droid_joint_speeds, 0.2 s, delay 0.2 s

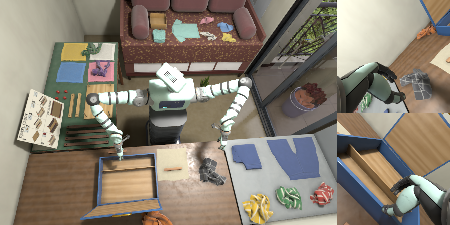R joints 24 106 -51 129 46 -37 82, 383 -393 137, 1 0 -100, 100 2 1, 37, tips 13 14 105, 17 64 106, 4 64 105. L joints 3 129 7 130 102 -49 71, 413 312 334, 0 0 -100, -100 0 0, 36, tips 13 -15 105, 18 -64 105, 4 -64 105. Torso joints 260. Base. Camera 760 -206 1580, -44 13 -89, 10 99 9

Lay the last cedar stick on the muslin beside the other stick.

[-0.20, 0.12, -0.41, -0.06, -1.57, 0.33, 1.17, 0.54, 0.000, 0.000, 0.000, 0.000, 0.000, 0.000, 0.000, 0.000, 0.000, -0.02, 0.01, 0.01, -0.01, 0.00, 0.01, 0.00, 0.54, 0.000, 0.000, 0.000, 0.000, 0.000, 0.000, 0.000, 0.000, 0.000, 0.000, 0.000, 0.000, 0.00]
